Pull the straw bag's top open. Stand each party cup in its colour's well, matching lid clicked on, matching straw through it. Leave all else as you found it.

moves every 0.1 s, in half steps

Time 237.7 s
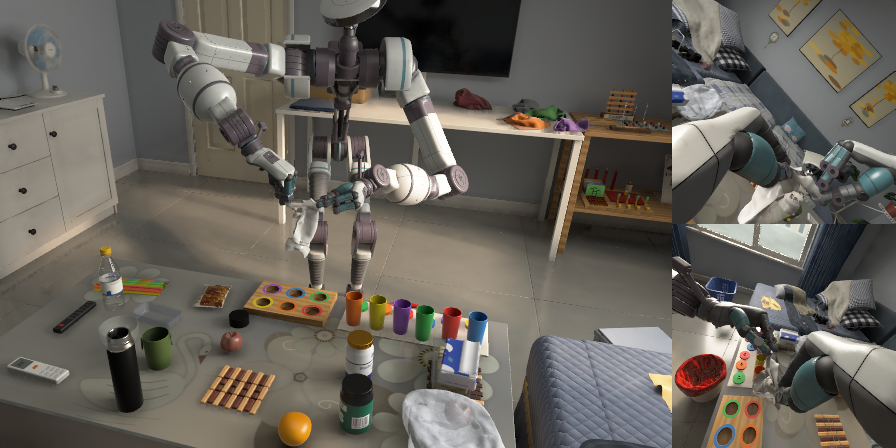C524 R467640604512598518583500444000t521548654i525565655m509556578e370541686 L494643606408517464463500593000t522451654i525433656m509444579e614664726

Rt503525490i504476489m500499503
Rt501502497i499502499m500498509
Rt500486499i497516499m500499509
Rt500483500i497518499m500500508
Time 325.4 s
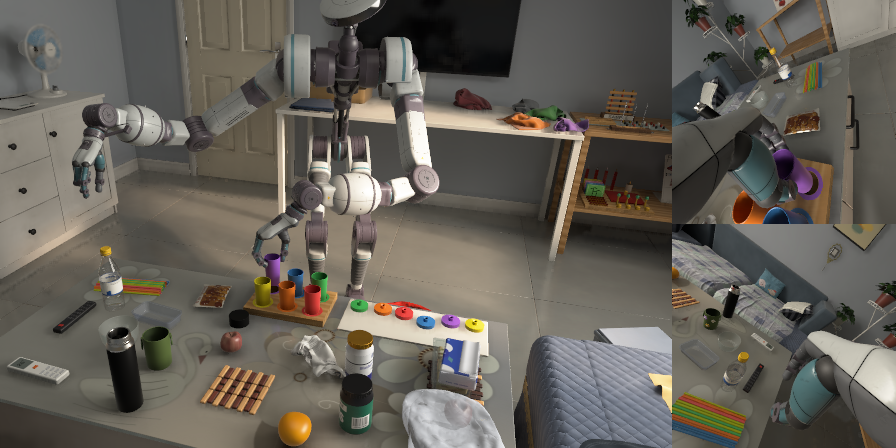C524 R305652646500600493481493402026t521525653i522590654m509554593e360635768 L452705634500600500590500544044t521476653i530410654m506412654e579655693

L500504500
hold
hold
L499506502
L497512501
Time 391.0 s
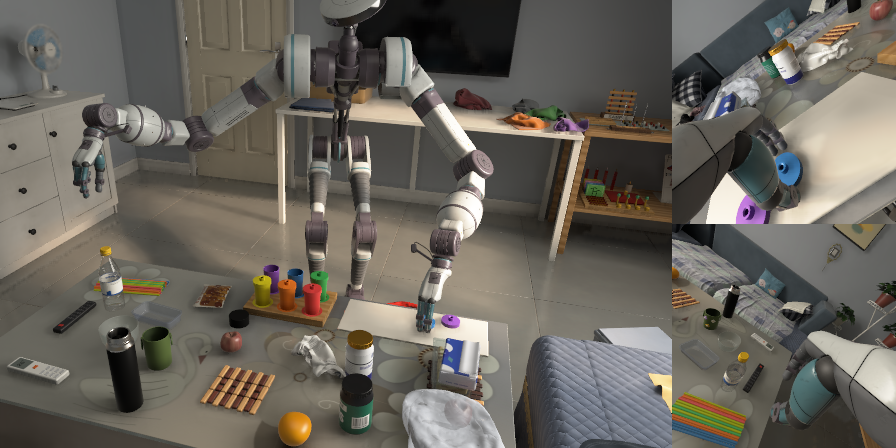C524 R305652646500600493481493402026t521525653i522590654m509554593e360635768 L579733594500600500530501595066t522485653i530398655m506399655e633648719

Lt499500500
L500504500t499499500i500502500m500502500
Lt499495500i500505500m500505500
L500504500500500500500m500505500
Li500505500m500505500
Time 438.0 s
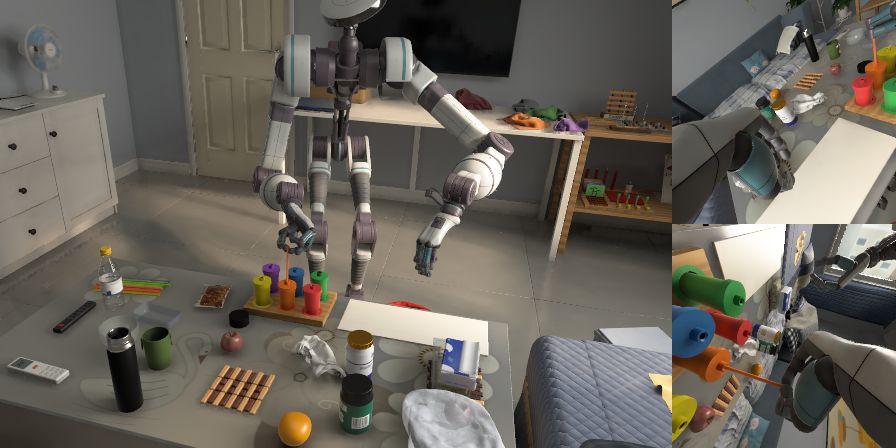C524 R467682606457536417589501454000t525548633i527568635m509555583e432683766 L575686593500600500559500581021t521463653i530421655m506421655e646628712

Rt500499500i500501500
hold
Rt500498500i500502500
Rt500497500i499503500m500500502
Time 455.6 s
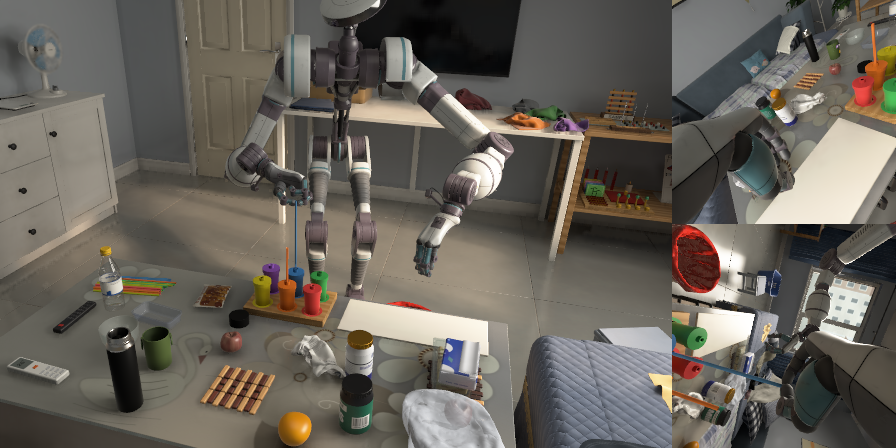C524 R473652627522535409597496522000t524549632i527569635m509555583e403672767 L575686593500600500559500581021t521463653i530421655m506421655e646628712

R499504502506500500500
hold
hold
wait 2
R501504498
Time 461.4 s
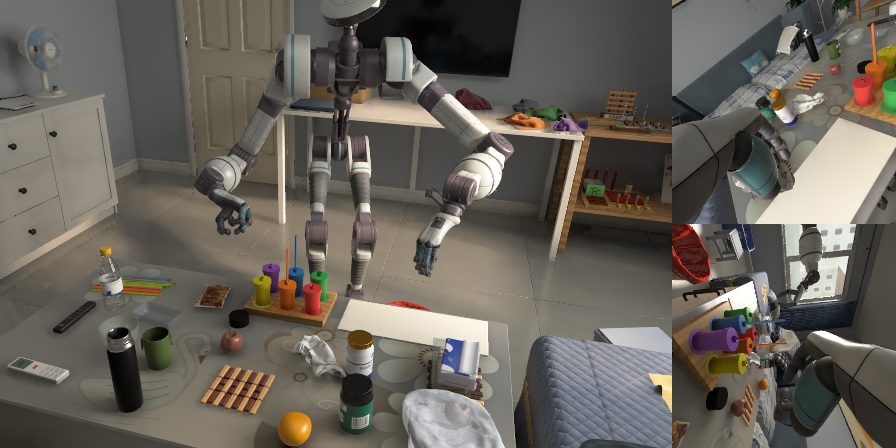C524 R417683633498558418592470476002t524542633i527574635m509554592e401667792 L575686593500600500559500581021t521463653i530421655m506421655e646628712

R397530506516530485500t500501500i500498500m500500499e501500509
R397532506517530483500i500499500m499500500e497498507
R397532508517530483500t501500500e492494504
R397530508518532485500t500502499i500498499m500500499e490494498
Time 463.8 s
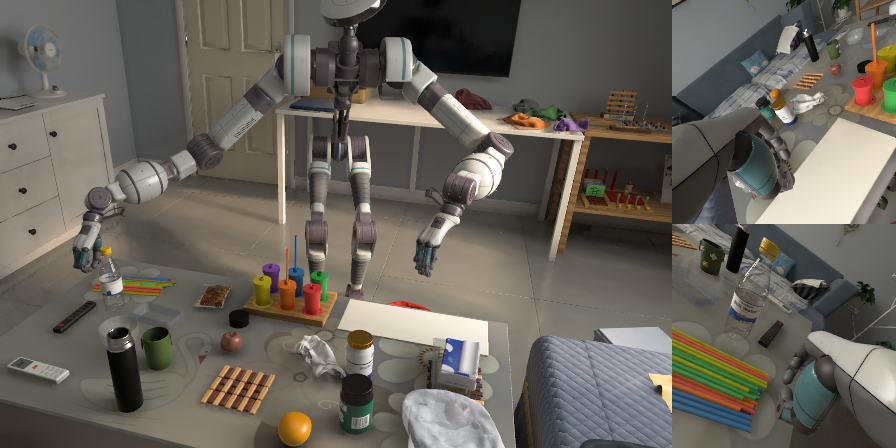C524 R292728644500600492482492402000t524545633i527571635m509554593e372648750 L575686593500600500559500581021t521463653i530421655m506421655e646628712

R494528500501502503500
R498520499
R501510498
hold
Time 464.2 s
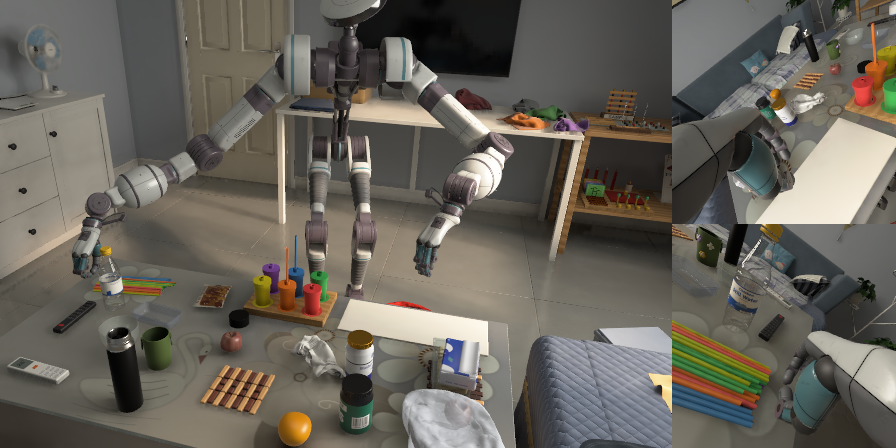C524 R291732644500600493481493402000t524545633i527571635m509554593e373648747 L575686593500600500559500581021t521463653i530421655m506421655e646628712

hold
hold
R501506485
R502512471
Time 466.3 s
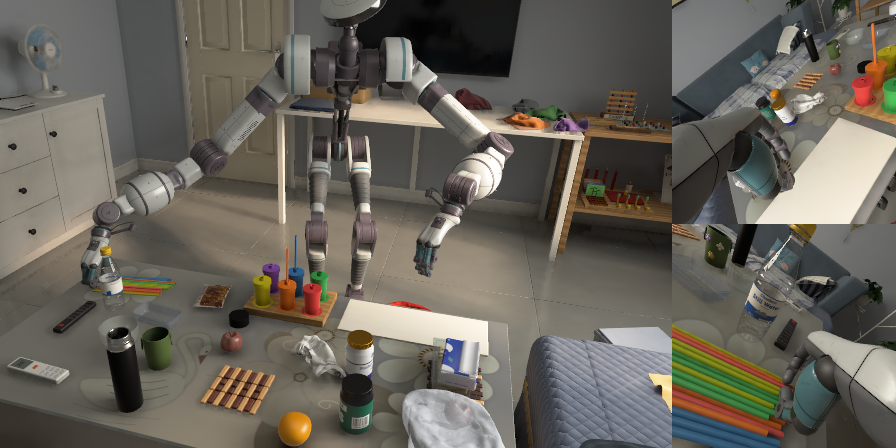C524 R301738636499600493482493402000t524545633i527571635m509554593e377652744 L575686593500600500559500581021t521463653i530421655m506421655e646628712

hold
hold
hold
hold
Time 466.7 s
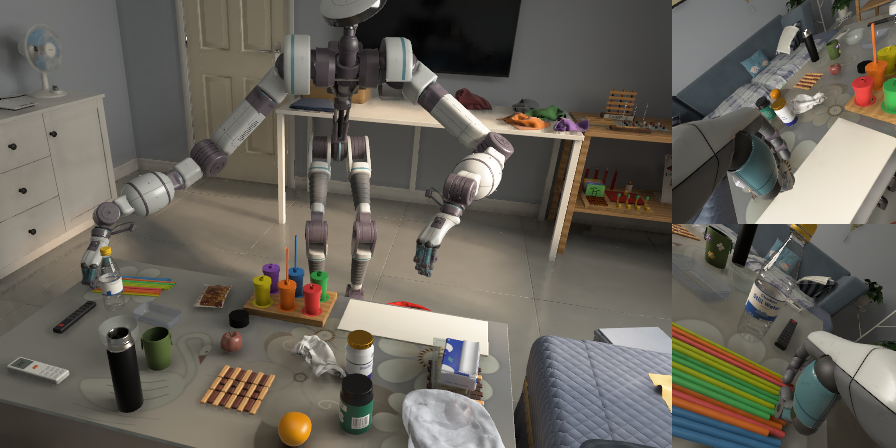C524 R302738636499600493482493402000t524545633i527571635m509554593e377652744 L575686593500600500559500581021t521463653i530421655m506421655e646628712

hold
hold
hold
hold
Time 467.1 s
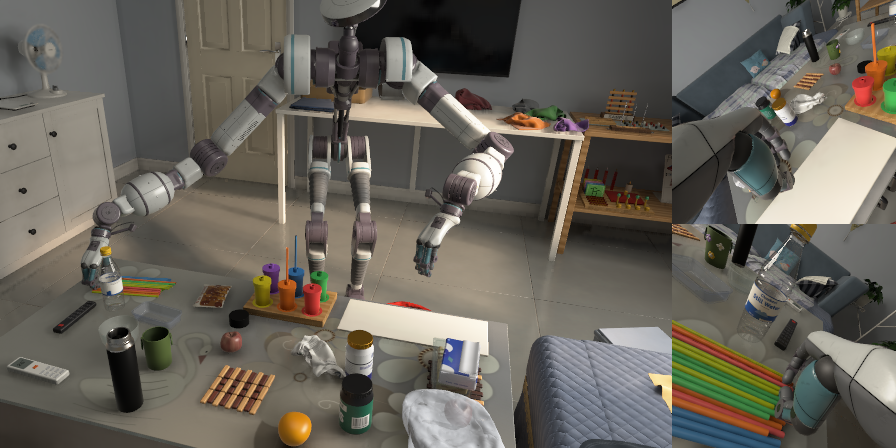C524 R302738636499600493482493402000t524545633i527571635m509554593e377652744 L575686593500600500559500581021t521463653i530421655m506421655e646628712

hold
hold
hold
hold
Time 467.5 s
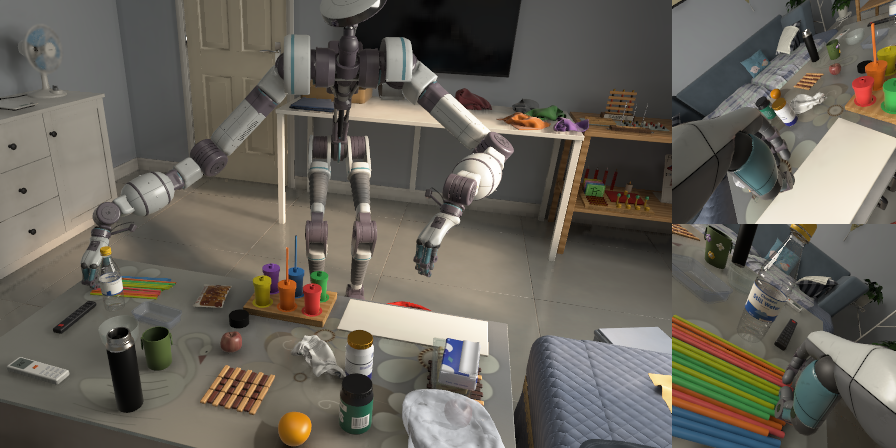C524 R302738636499600493482493402000t524545633i527571635m509554593e377652744 L575686593500600500559500581021t521463653i530421655m506421655e646628712

hold
hold
hold
hold
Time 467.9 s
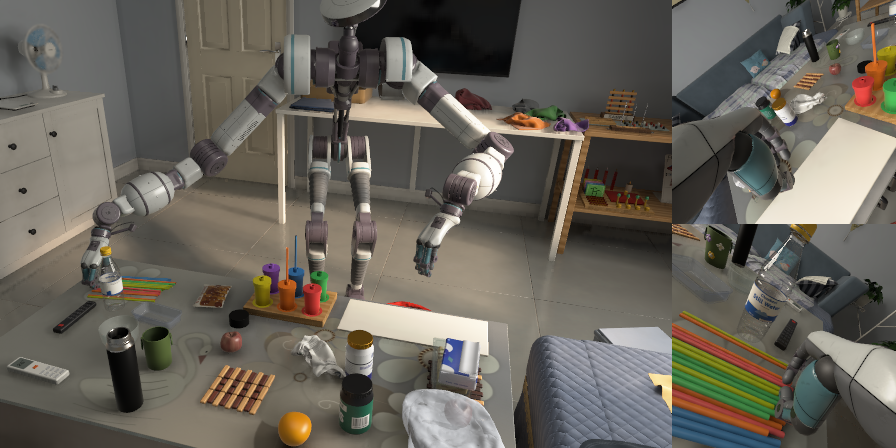C524 R302738636499600493482493402000t524545633i527571635m509554593e377652744 L575686593500600500559500581021t521463653i530421655m506421655e646628712

hold
hold
hold
hold
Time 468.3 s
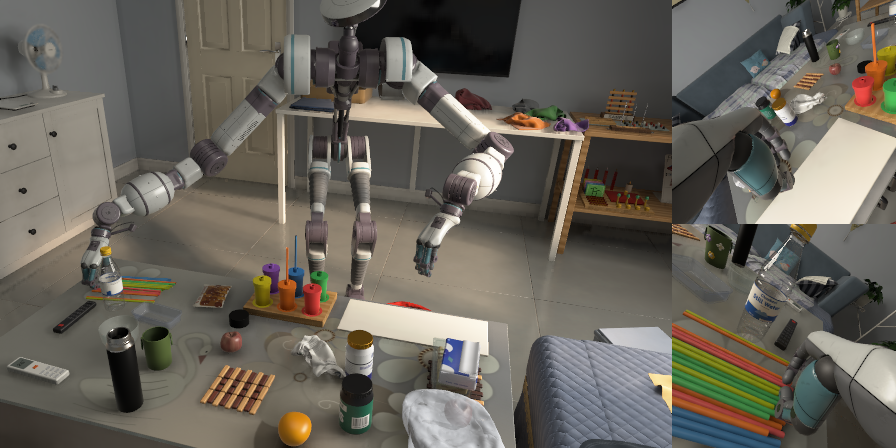C524 R302738636499600493482493402000t524545633i527571635m509554593e377652744 L575686593500600500559500581021t521463653i530421655m506421655e646628712

hold
hold
hold
Rt500502500i500498500
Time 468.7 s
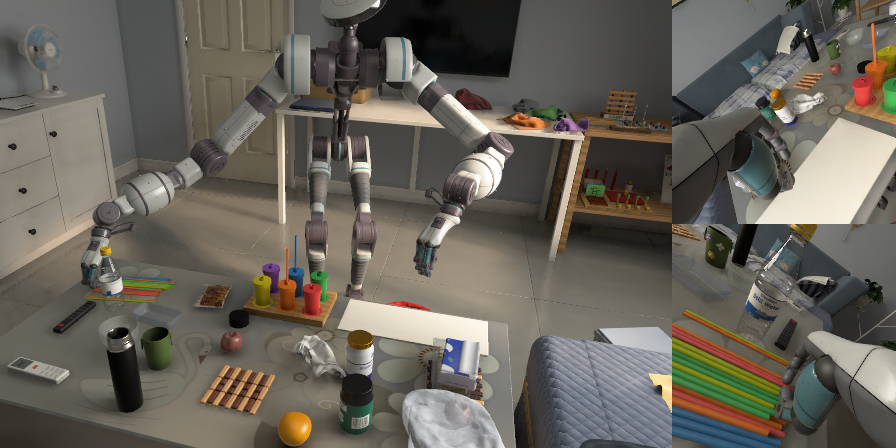C524 R302738636499600493482493402000t524545633i527571635m509554593e377652744 L575686593500600500559500581021t521463653i530421655m506421655e646628712

Rt500504500i501496500
Rt500504500i501495500
Rt500504500i501495500
Rt500500499i500499499
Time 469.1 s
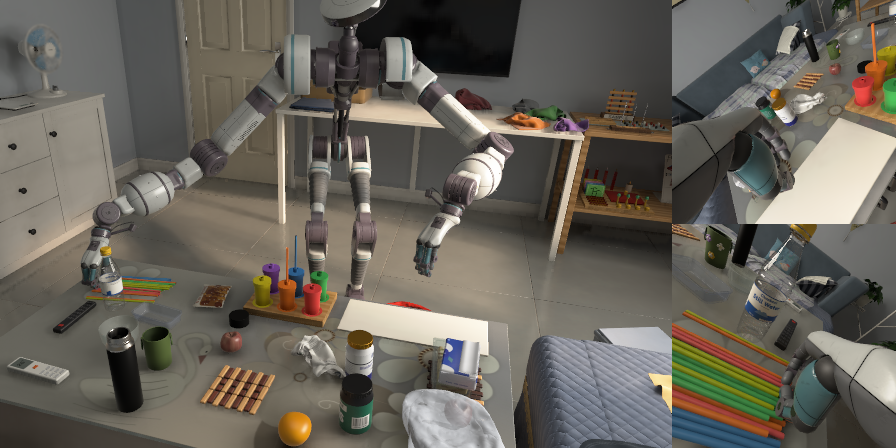C524 R302738636499600493482493402000t524547634i528568636m509554593e377652744 L575686593500600500559500581021t521463653i530421655m506421655e646628712

Rt500502498i500498498m500500497
R500496500m500499496
R500492500t500503499i500497499
R500486500t501503499m500500496
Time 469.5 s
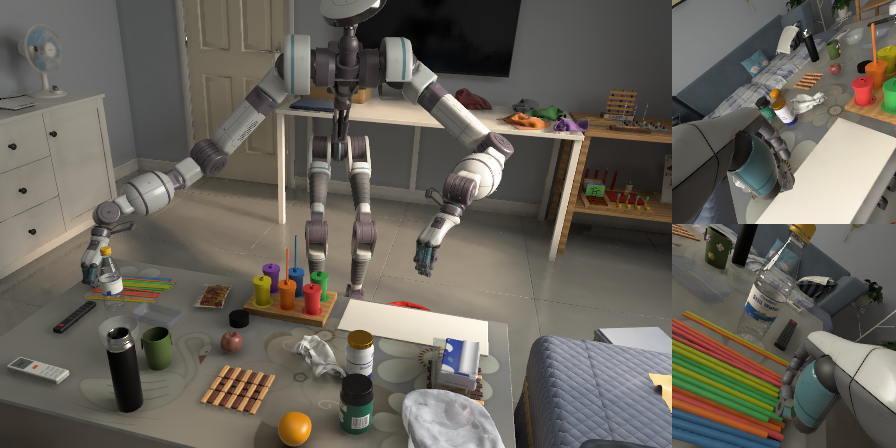C524 R302737636499600493482493402000t524547633i527568635m509553590e377652745 L575686593500600500559500581021t521463653i530421655m506421655e646628712

R502480501m500500496
R506470500m500500496
R511458500
R516444497m500501497
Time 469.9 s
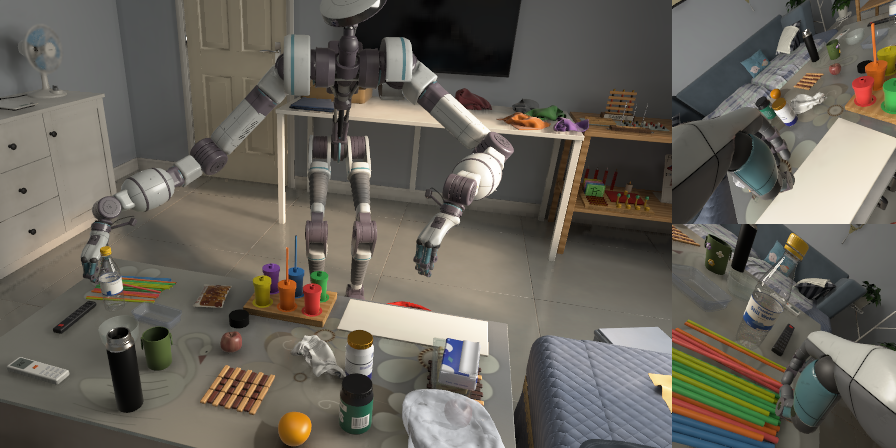C524 R303731636499600493482493402000t524548633i527568636m509554585e376652749 L575686593500600500559500581021t521463653i530421655m506421655e646629712

R520432499
R522428498
R522432500
R518446498
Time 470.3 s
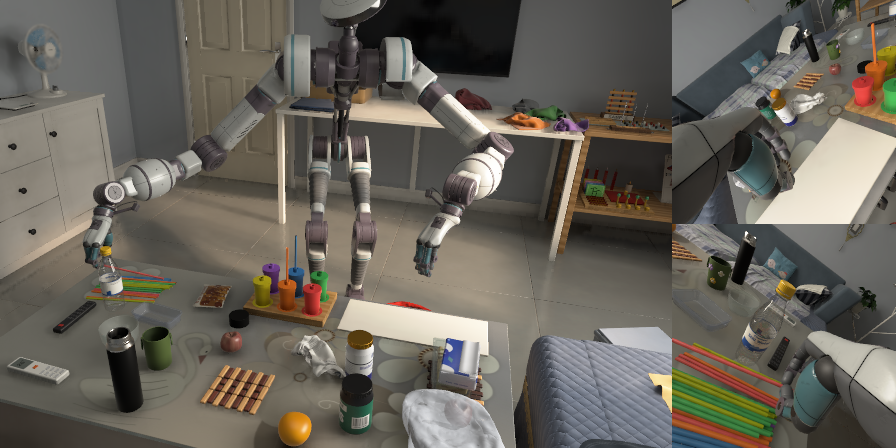C524 R307716636499600493482493402000t524548633i527568636m509555583e374651757 L575686593500600500559500581021t521463653i530421655m506421655e646628712

R511462498
R507476498
hold
hold
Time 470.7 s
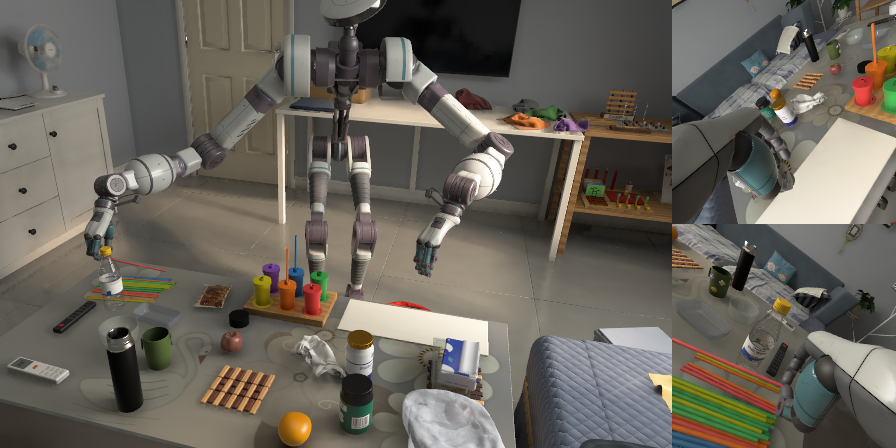C524 R309710636499600493482493402000t524548633i527568636m509555583e373651760 L575686593500600500559500581021t521463653i530421655m506421655e646628712

hold
hold
R500488500
R500474500e497498501
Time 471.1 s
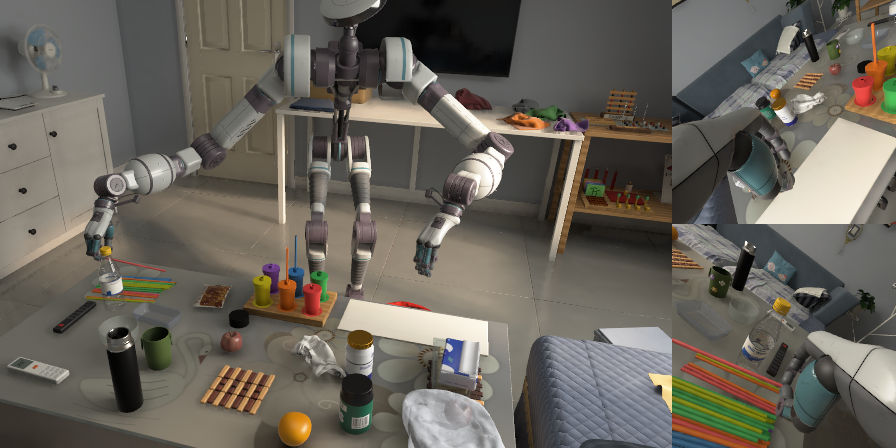C524 R309710636499600493482493402000t524548633i527568636m509555583e373650760 L575686593500600500559500581021t521463653i530421655m506421655e646629712

R500456500
R502442501
R503418499
R509406499500498500500
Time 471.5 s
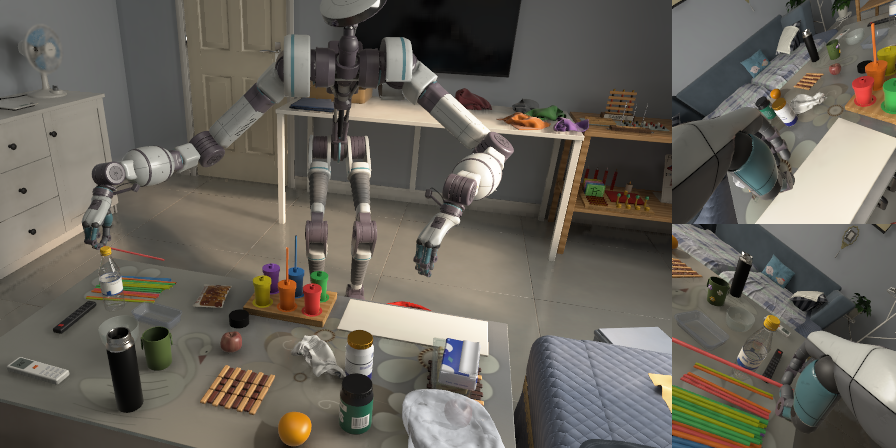C524 R309697636499600493482493402000t524548633i527568636m509555583e371648762 L575686593500600500559500581021t521463653i530421655m506421655e646628712

R520402497499496504500
R536408496497494507500
R553416494494492511500
R569422494493488514500e509508527
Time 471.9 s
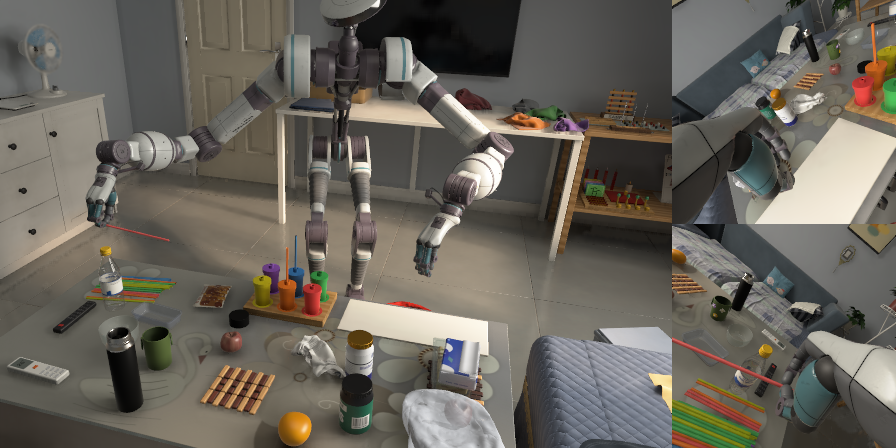C524 R316677635494599490486489402000t524548633i527568636m509555583e368645767 L575686593500600500559500581021t521463653i530421655m506421655e646628712

R583430490491486518500
R592436489490486520500
R596440489490484520500
R596440489488484521500
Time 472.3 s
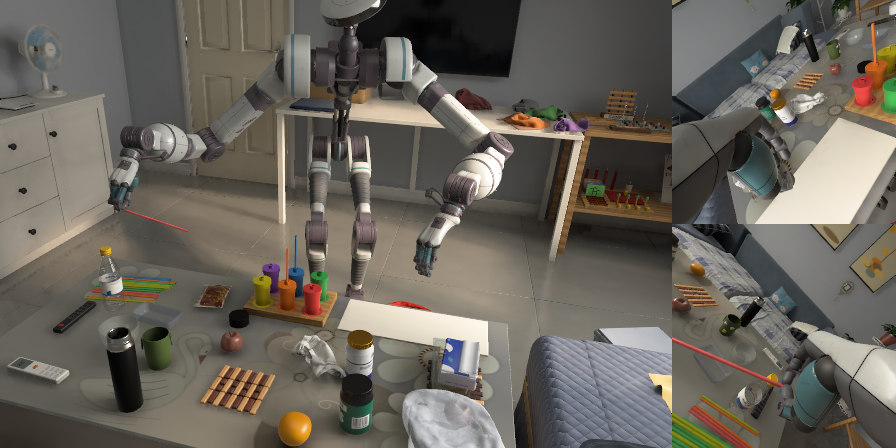C524 R335662633480596482499481402000t524548633i527568636m509555583e371647773 L575686593500600500559500581021t521463653i530421655m506421655e646628712

R598446490488484521500
R602456489490484522500e515516510
R605464488490482522500e519518507
R607476489490482522500
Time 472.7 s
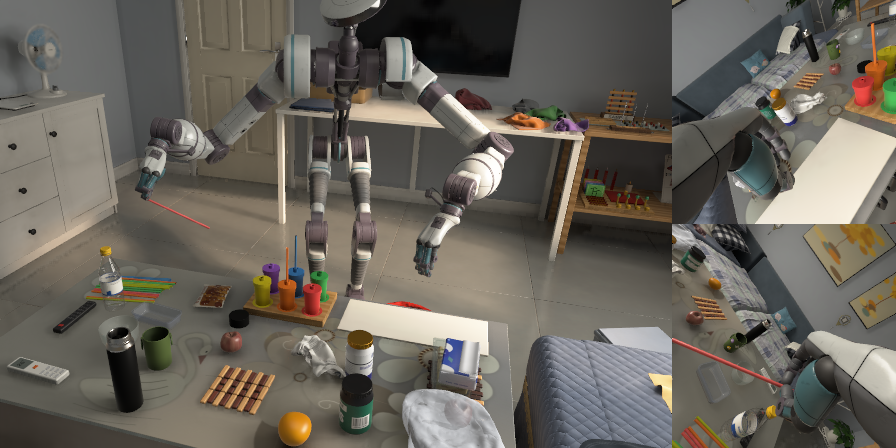C524 R356652630467590471515474405000t524548633i527568636m509555583e374651775 L575686593500600500559500581021t521463653i530421655m506421655e646628712

R609486487487482523500
R611496488487482523500
R613500489486482525500
R614500487486482525500e537532499
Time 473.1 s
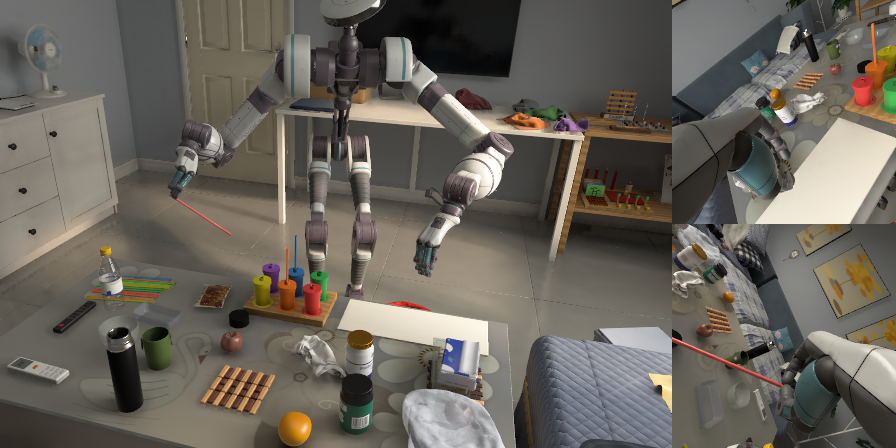C524 R379650627456580458532470410000t524548633i527568636m509555583e380656777 L575686593500600500559500581021t521463653i530421655m506421655e646628712

R616500488486482525500e538532495
R614500487486480525500e537530492
R613502489489480524500e538528491
R613502489489482524500e538528489
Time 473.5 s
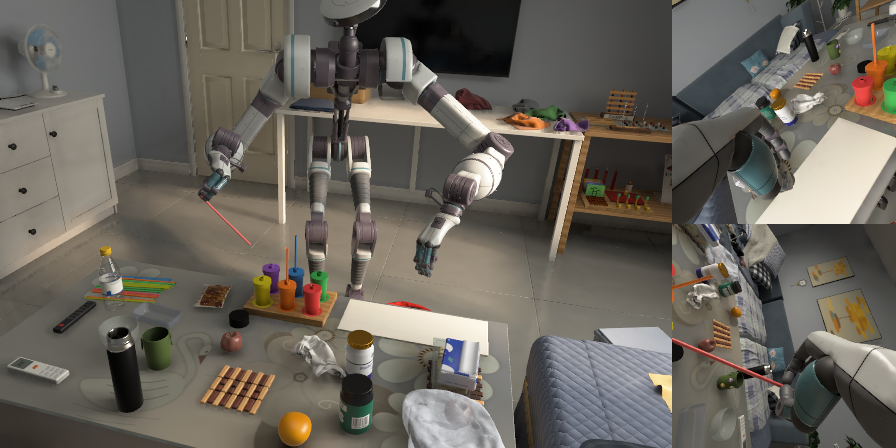C524 R403649624449566445549470418000t524548633i527568636m509555583e388663775 L575686593500600500559500581021t521463653i530421655m506421655e646629712

R613500489486482525500e539526487
R612500486486482525500e539526487
R611502488486480525500t500502500i501497498e540524483
R611502488486480525500e539524481
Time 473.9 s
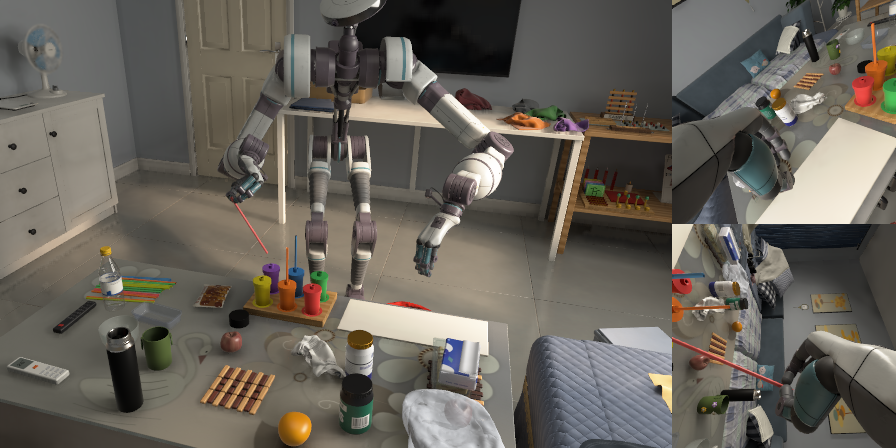C524 R427648620446550432565473429000t524548633i527568636m509555583e398669772 L575685593500600500559500581021t521463653i530421655m506421655e646628712

R611502488488482526500
R611500488489482524500
R612502486487480523500
R610502486486480525500
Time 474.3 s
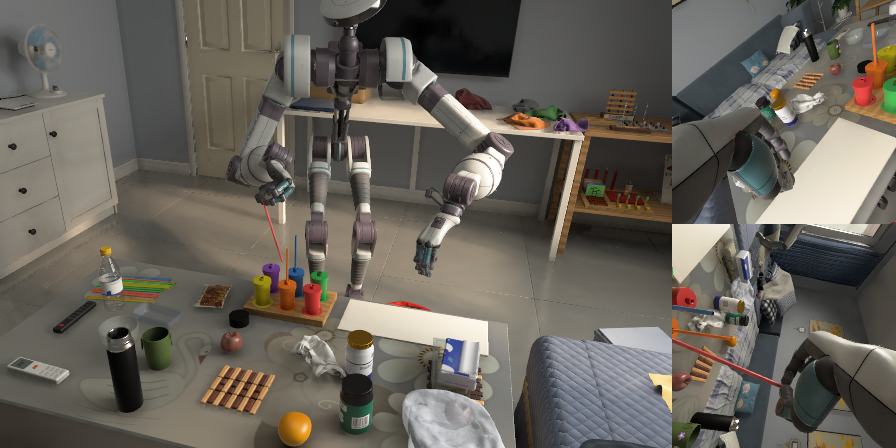C524 R451648617448534422578480440000t524548633i528568635m509555583e406674766 L575686593500600500559500581021t521463653i530421655m506421655e646629712

R606502486488482526500
R603504483490482522500
R592506477491484518500
R580508470493488514500
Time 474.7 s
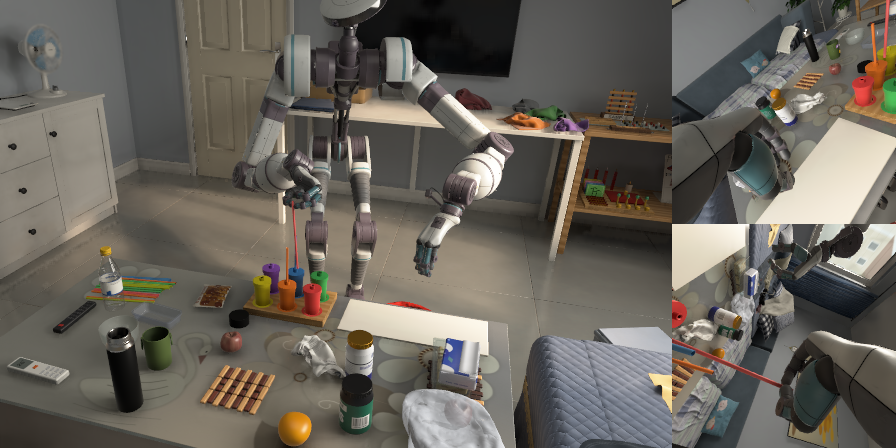C524 R473647613453518413587490451000t524548634i528568635m509555583e414677758 L575686593500600500559500581021t521463653i530421655m506421655e646629712

R565510462494492511500
R551512459497494507500
R537510463
R525510467
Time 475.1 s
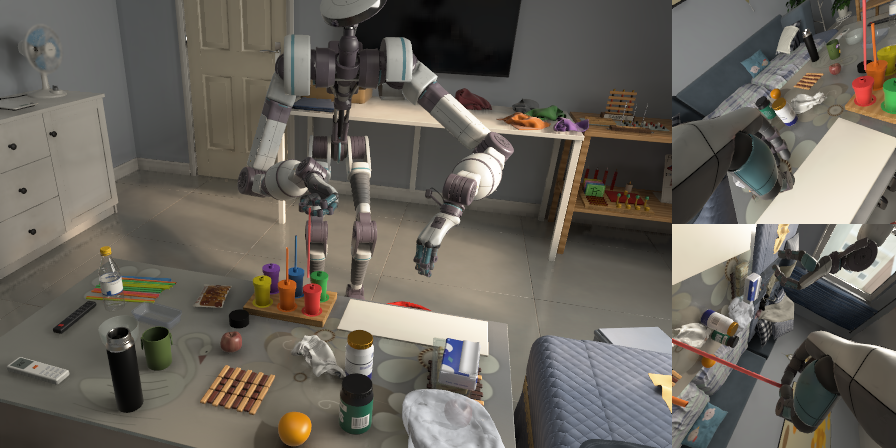C524 R485649605456513411589494455000t524548634i528567635m509555583e422679750 L575686593500600500559500581021t521463653i530421655m506421655e646629712

R515508476
R510504485
R505502493
hold
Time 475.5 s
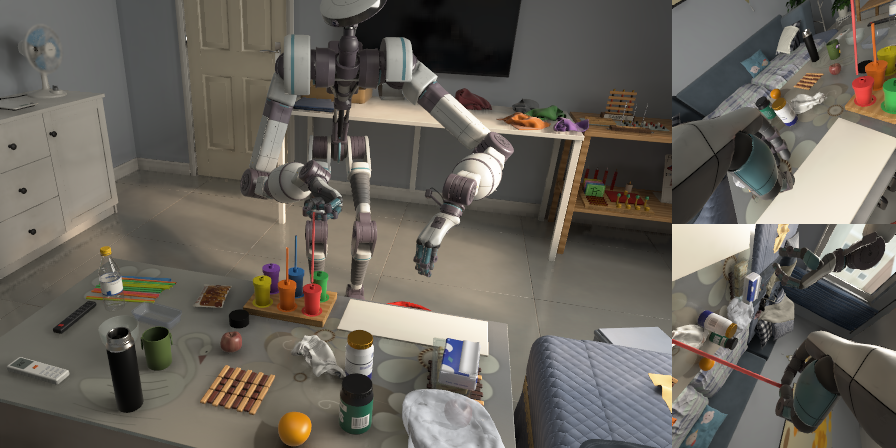C524 R488650601456513411589494455000t524548634i528567635m509555583e424679746 L575686593500600500559500581021t521463653i530421655m506421655e646629712

hold
R499504502
R500508506
R500512511
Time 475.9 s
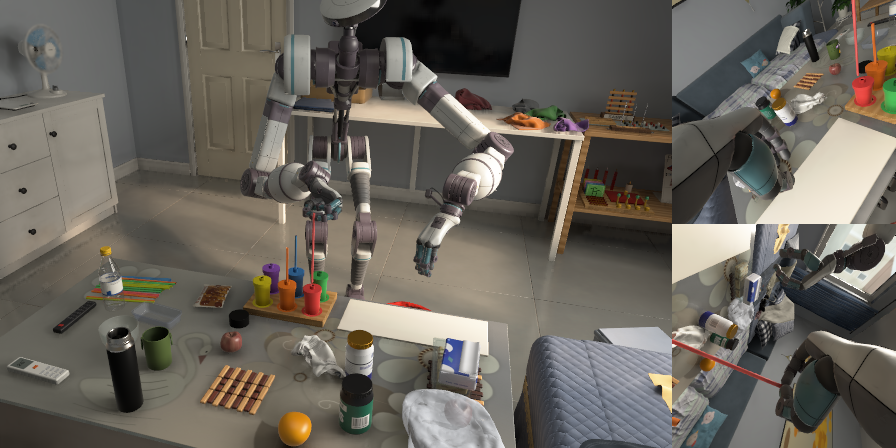C524 R488652602456513411589494455000t524548634i528567635m509555583e424679747 L575686593500600500559500581021t521463653i530421655m506421655e646629712

R501514513
R500512511
R499508508
R500504504
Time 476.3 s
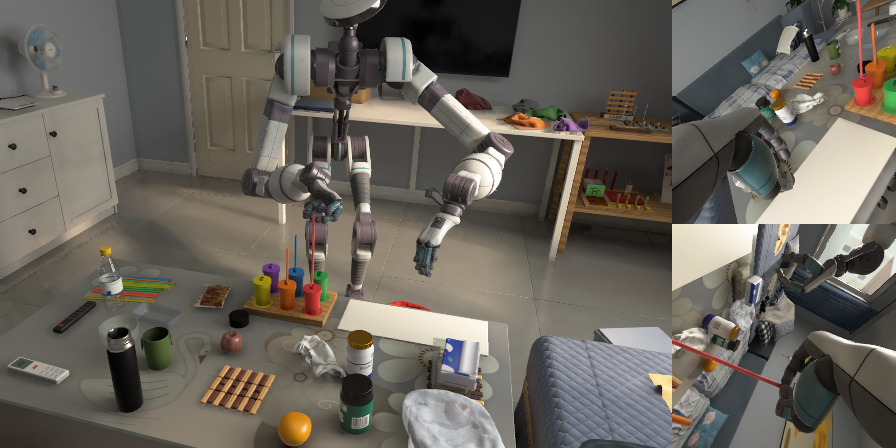C524 R488654604456513411589494455000t524548634i528567635m509555583e424680750 L575686593500600500559500581021t521463653i530421655m506421655e646629712

hold
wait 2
R499500502
hold
R499504502
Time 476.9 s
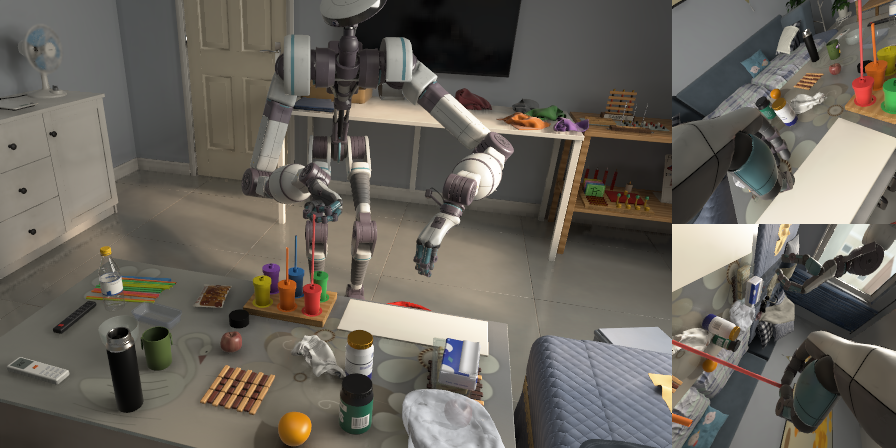C524 R488654604456513411589494455000t524548634i528567635m509555583e425680751 L575686593500600500559500581021t521463653i530421655m506421655e646629712

R500508500
R500510500
R500508500
R500506500
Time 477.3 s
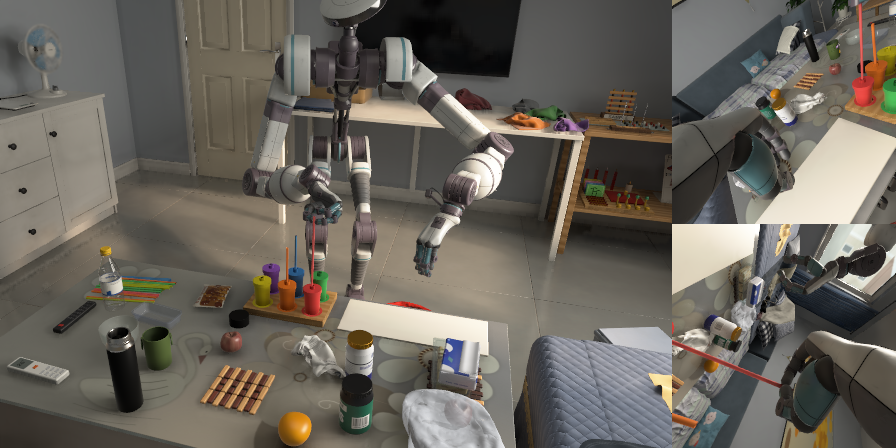C524 R488656605456513411589494455000t524548634i528567635m509555583e425680752 L575686593500600500559500581021t521463653i530421655m506421655e646629712

hold
hold
hold
R501510498
R501524498
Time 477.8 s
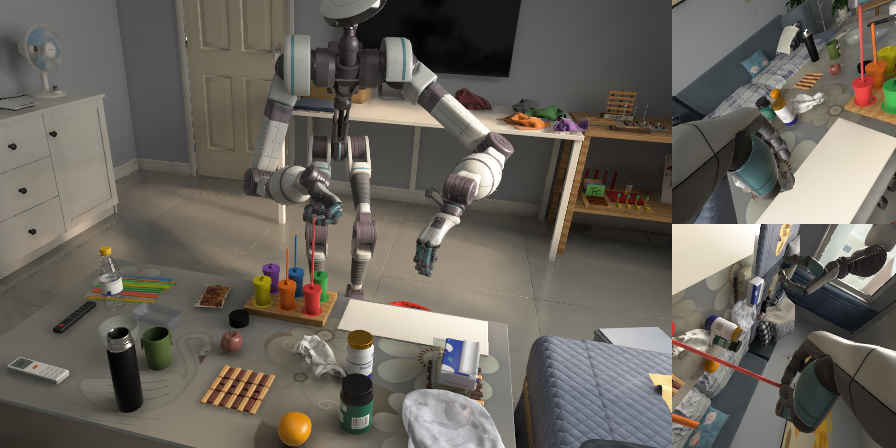C524 R488657604456513411589494455000t524548634i528567635m509555583e425681752 L575686593500600500559500581021t521463653i530421655m506421655e646629712

R501542498
R499554497
R499558497
R501558498t501503499i500498499
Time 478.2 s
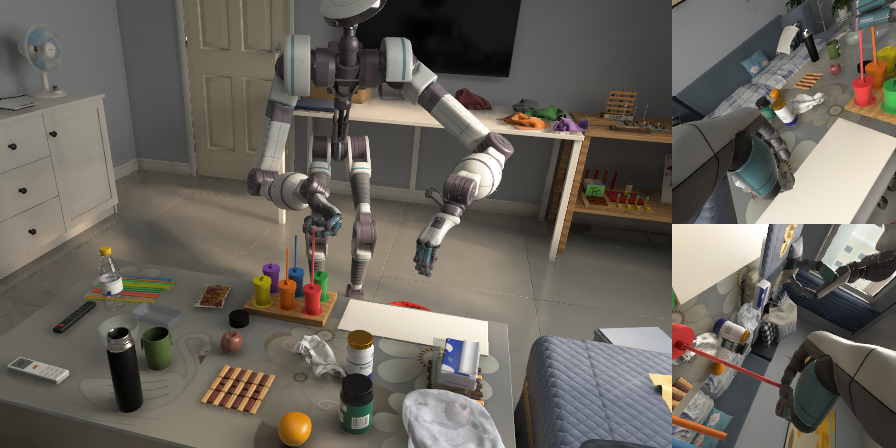C524 R488667604456513411589494455000t524548634i528567635m509555583e429682757 L575686593500600500559500581021t521463653i530421655m506421655e646629712

R501558498
R499556497
R501546498
R500534500
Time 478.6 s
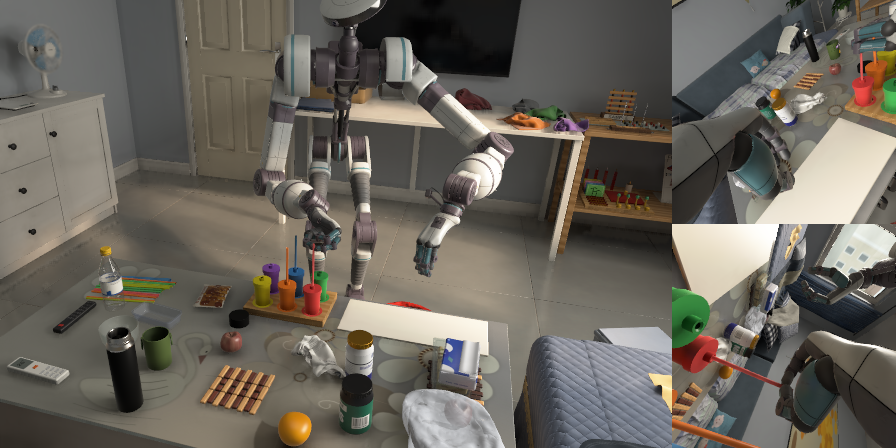C524 R488678603456513411589494455000t524548634i528568636m509555583e435683762 L575686593500600500559500581021t521463653i530421655m506421655e646629712

R500518500
hold
hold
hold
hold
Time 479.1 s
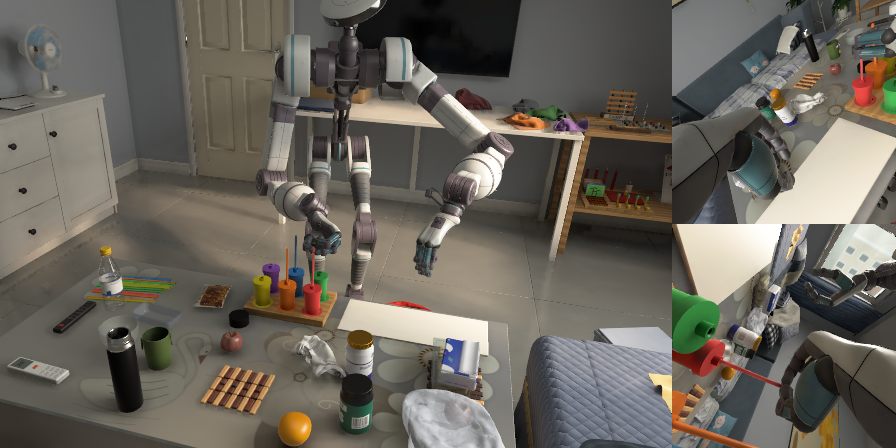C524 R488681603456513411589494455000t524548634i528568636m509555583e436684763 L575686593500600500559500581021t521463653i530421655m506421655e646629712

Rt500501499i500499499
Rt500499500i500499500
Ri500501500
Rt500499500
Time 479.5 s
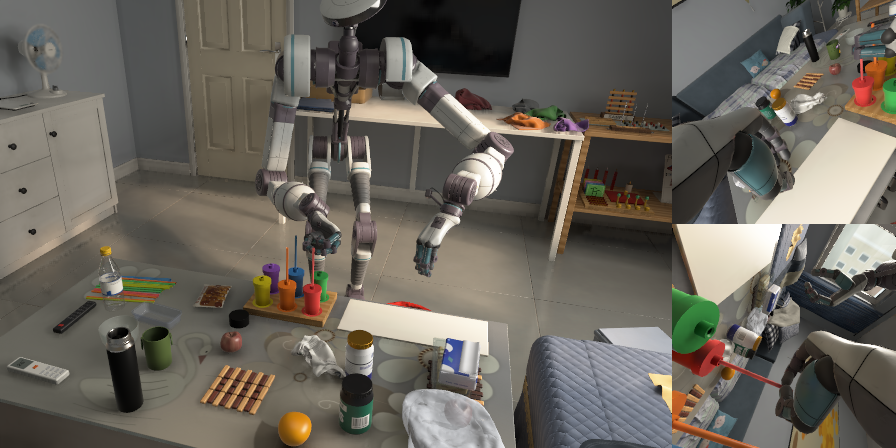C524 R488681603456513411589494455000t524547634i527568636m509555583e436684763 L575686593500600500559500581021t521463653i530421655m506421655e646629712

Rt500499500i500502500
Rt500497500i499504500m500500503
Rt500494500i499507500m500500506
Rt500494500m500500507
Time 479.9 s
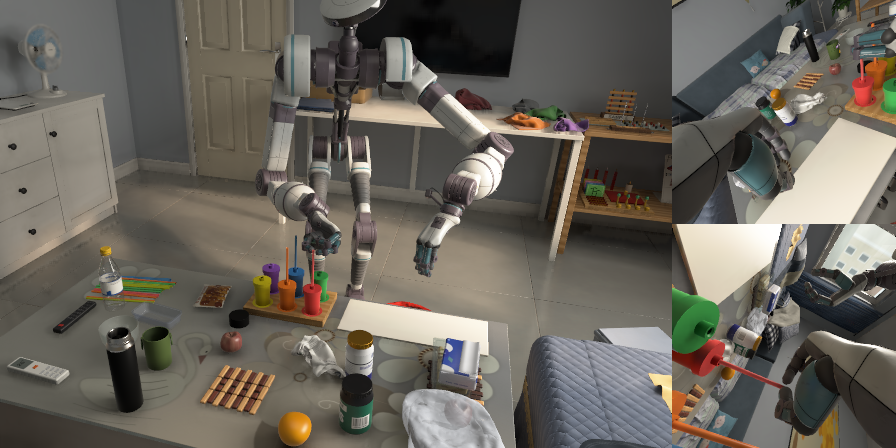C524 R488681603456513411589494455001t524543634i527574636m509554587e436684763 L575686593500600500559500581021t521463653i530421655m506421655e646629712

Rm500500506
hold
Rm500500502
Rm500500502
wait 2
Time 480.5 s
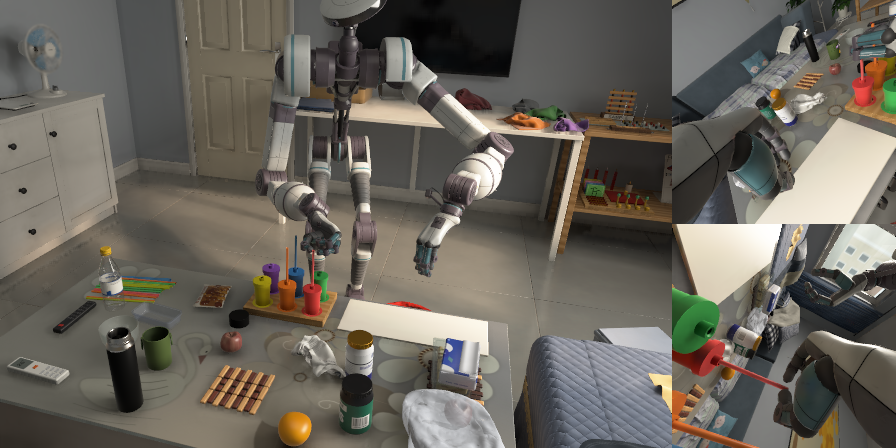C524 R488681603456513411589494455004t524540634i526576636m509554593e436684763 L575686593500600500559500581021t521463653i530421655m506421655e646629712

R502496505
R504492512
R503488520
R498484523501502498500
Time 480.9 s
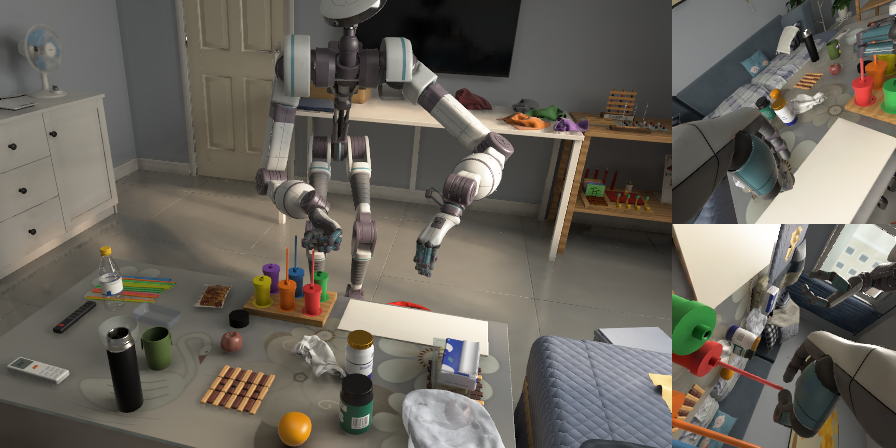C524 R488679606456513411589494455004t524540634i526576636m509554593e436683765 L575686593500600500559500581021t521463653i530421655m506421655e646629712

R482476525502502494500
R465472525503504493500
R441468521504508489500
R420466513507510488500
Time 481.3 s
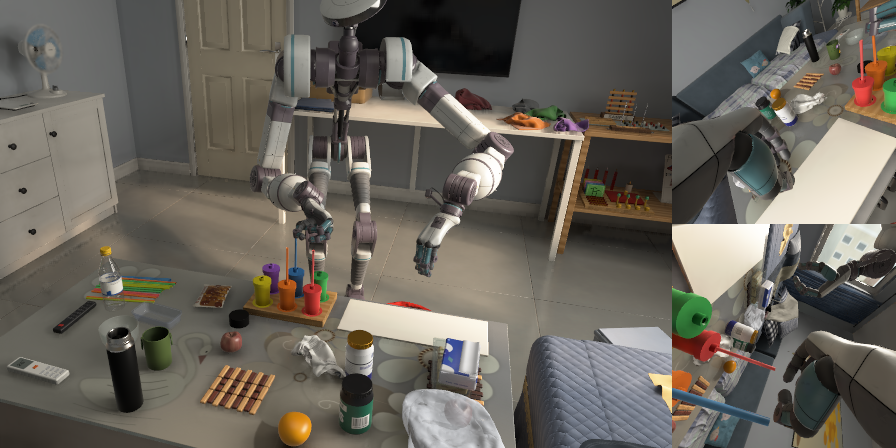C524 R479673611454519413587489451004t524540634i526576636m509554593e429682769 L575686593500600500559500581021t521463653i530421655m506421655e646629712

R405464509507510486500
R395464506507512486500
R392466502508512484500
R392468502508512484500
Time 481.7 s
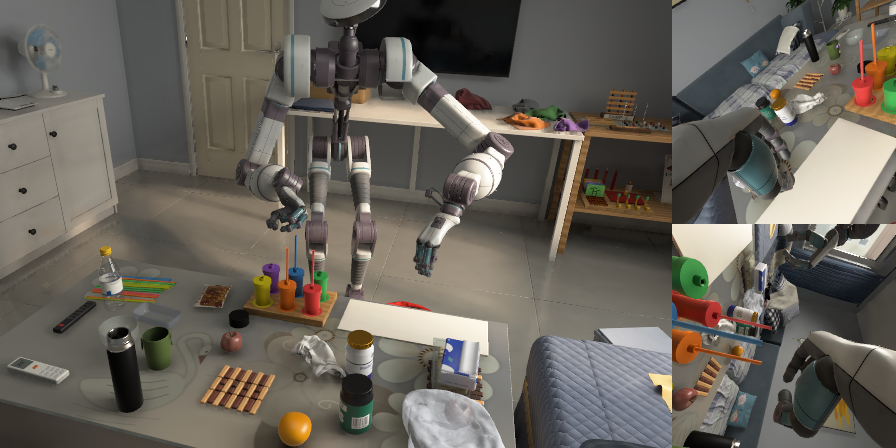C524 R456666613450530419581483444004t524540634i526576636m509554593e414677770 L575686593500600500559500581021t521463653i530421655m506421655e646629712

R393474505508512484500
R395484508508514484500t500502500i500498500
R395498512509514482500t500501499i500499499
R396508515510514480500t500503499i500497499m500500498
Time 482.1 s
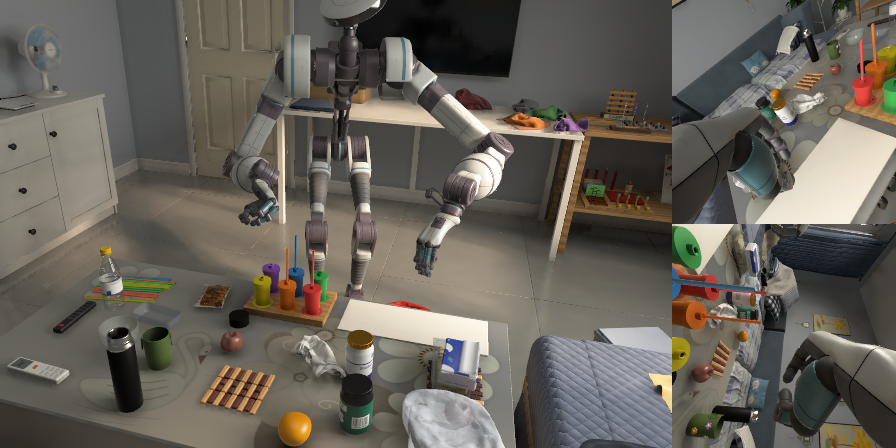C524 R434664615448542426573476435003t524541633i527575635m509554593e401671773 L575686593500600500559500581021t521463653i530421655m506421655e646629712

R396522517510516480500t500501500i500498500m499500500
R396532517510516480500t500499500i500500501
R397540517510516478500t500502499i500498499m500500499
R397540519510516478500t500501500i500498500m500500501
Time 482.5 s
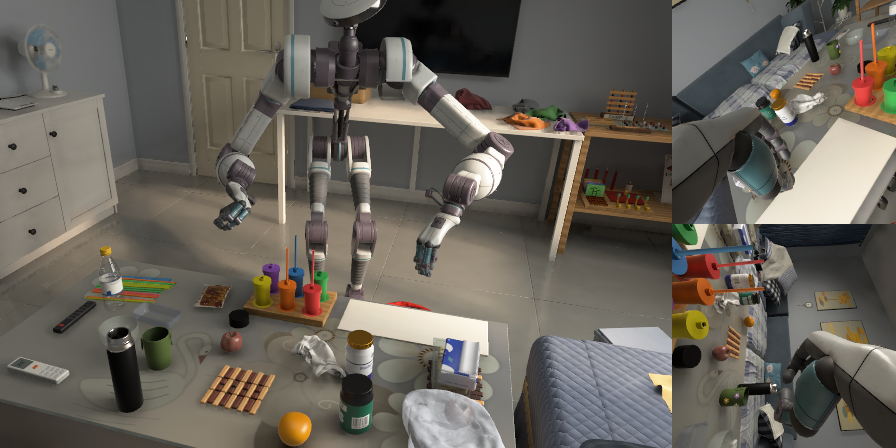C524 R412672619448556435561471426001t524542633i527573635m508554592e393665780 L575686593500600500559500581021t521463653i530421655m506421655e646629712

R397540519511516481500t500500501i500499499
R397540519511516481500t500502500i500498500m500500499
R397540519512516479500t500501500i500500501m500501500
R397540519510516478500i500499500
